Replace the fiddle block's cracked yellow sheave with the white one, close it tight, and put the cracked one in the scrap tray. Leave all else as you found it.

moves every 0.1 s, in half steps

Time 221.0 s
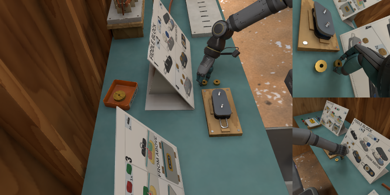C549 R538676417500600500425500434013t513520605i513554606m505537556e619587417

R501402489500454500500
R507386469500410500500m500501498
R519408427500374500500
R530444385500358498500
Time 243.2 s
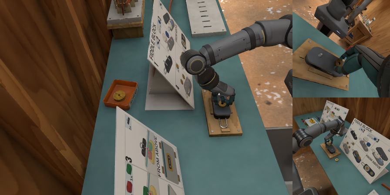C549 R547663378500600500595500470011t513523604i513557605m506536560e597611400

R500500502500548500500t501512497i501489497m500500497
R500498500500596500500e536436542
R500498500500634500500m500500497
R500498500500654500500
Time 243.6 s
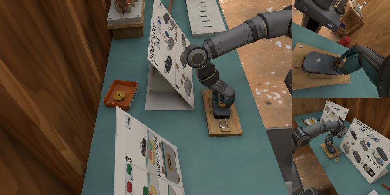C549 R547664378500600500584500445011t512523604i513557605m506536557e601604405

R498498500498662500500
R499498502498664500500m500500498
R499498502498664500500
R499500504500664500500
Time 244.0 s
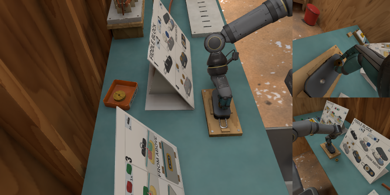C549 R547663377500600500502500400011t513523604i513556605m506536555e616587410

R499500504500664500500m500501499
R499500504500660500500
R500500506500640502500
R498500507500614502500
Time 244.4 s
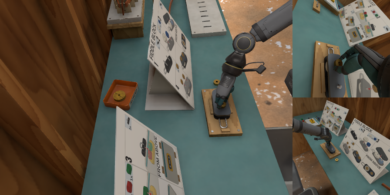C549 R547664377501600501426501433012t513523604i513556605m506537554e632578404

R497498505500594502500
R497500503499584502500
R499500502499580502500
R498500500499578502500
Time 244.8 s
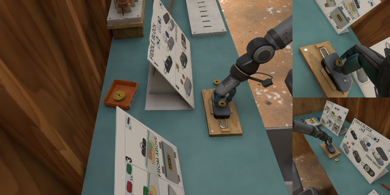C549 R547664378501600500403501476011t514523604i513557605m506537554e637576398

R498498500498578500500
R497498503500580500500
R497498503502598500500
R497498505502622501500
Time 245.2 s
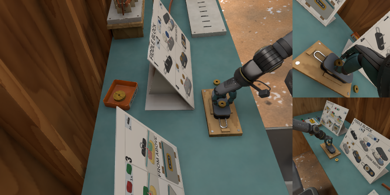C549 R547664378502600499402502519011t513523604i513557605m506537554e639576390

R497498505503646503500
R497498505503658503500
R497498505503664503500
R499500504502664501500
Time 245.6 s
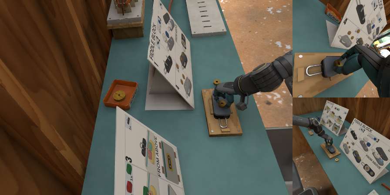C549 R547663378500600499436501577012t513521605i513555605m506537554e633583376

R500502502500664500500
R502502501500664498500t503514496i501493498m500501499
R502504501498664499500
R502504500498662499500
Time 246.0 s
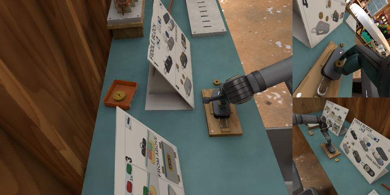C549 R547663378499600500529500596013t512521604i513555605m506538553e617599367

R502504501497628497500
R502502501497580497500
hold
hold
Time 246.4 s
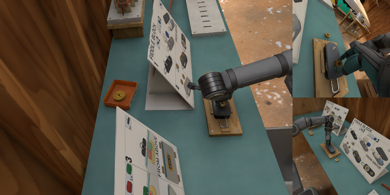C549 R547664378499600501575500566012t513522604i513556605m506538553e606609371

hold
hold
Rt502509498i501494499
Rt500502500i500498500
Rt500499500i500501500
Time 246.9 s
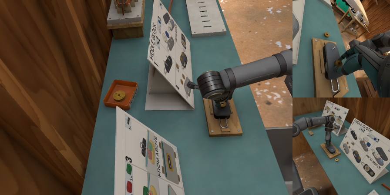C549 R547664378500600500576500565013t513522604i513556605m506538553e606610372

Rt500499500i500501500
Rt500498500i500502500
Rt501498500i500503500
Rt501494500i500506500m500499502
Rm500499505
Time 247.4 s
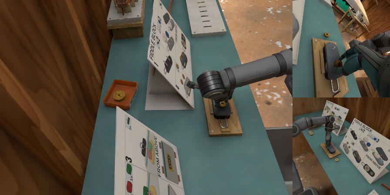C549 R547664378500600500576500565019t513518605i513560605m506538553e606610372

Rt500496500i500504500
Rm500500505
R499500502500486500500m500500505
R499500502500444500500
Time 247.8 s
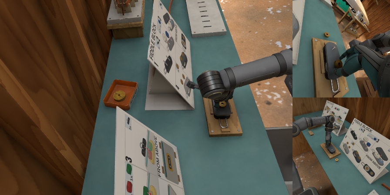C549 R547664378500600500576500565024t513514605i513564605m506537559e606609372

R499498504500398500500i500501500m500500503
R501498504500364500500
R501496504502346500500
R501498504502340500500
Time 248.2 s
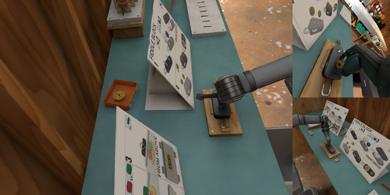C549 R547664378500600499526501597024t513514605i513565605m506537562e618598368

R499498502502338500500
R500500500500338500500
R500500500500338500500
R501500498500340500500
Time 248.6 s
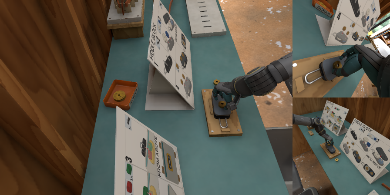C549 R547663379501600500453501588025t513514605i513565605m506537562e633583376

R501500498500346502500
R501500498499368502500
R500500498499390502500
R500498500499406502500
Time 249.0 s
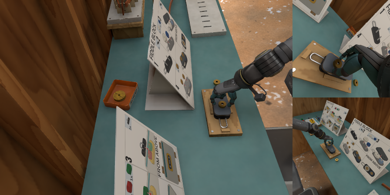C549 R547664378501600500404501528025t513514605i513565605m506537562e638577390

R499496502499414502500
R497496503499418502500
R497494503499420502500
R496496501499422502500
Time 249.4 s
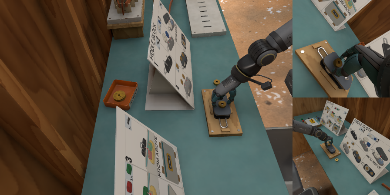C549 R547664378501600501403501477025t513514605i513565605m506537562e637576398

R496496501498412500500
R496496499498390500500
R497496497496366501500e429532545
R497496497496350501500
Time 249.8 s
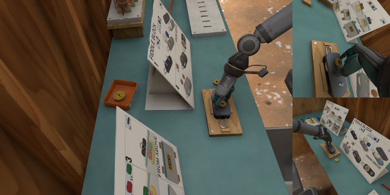C549 R547664378501600502429502430025t513514605i513565605m506537562e631578405

R499496496494342501500
R500498500496340499500
R502498501498340499500
R503500503500340498500
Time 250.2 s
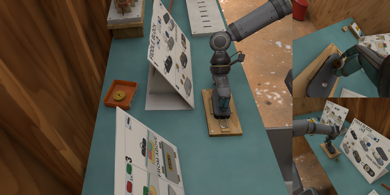C549 R547663377499600500495500400025t513514605i513565605m506537562e615588410

R503500505500358498500
R501502506500404498500
hold
R503500503501482498500
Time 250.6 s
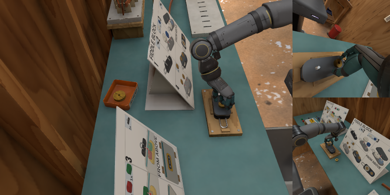C549 R547664378500600499563500422025t513514605i513565605m506537562e604600409

hold
hold
hold
Rt500502500i500499500
Rt500505500i500496500
